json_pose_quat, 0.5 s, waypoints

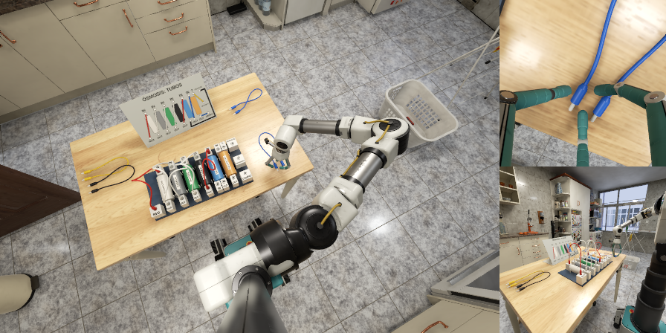R 372 -348 23, 0 0 -100, -7 -100 0, 36, tips 0 -25 199, 22 12 199, -21 12 200. Base. Camera 44 -35 1121, 32 -15 -93, -44 -90 0
{"arm": {"position": [0.372, -0.348, 0.023], "rotation": [0.001, -0.999, 0.033, -0.002], "gripper": 0.036, "thumb": [0.000, -0.025, 0.199], "index": [0.022, 0.012, 0.199], "middle": [-0.021, 0.012, 0.200]}, "base": [0.000, 0.000, 0.000]}

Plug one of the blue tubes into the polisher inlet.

{"arm": {"position": [0.372, -0.348, 0.010], "rotation": [0.000, -1.000, 0.030, -0.001], "thumb": [0.000, -0.023, 0.199], "index": [0.021, 0.012, 0.199], "middle": [-0.020, 0.012, 0.199]}}
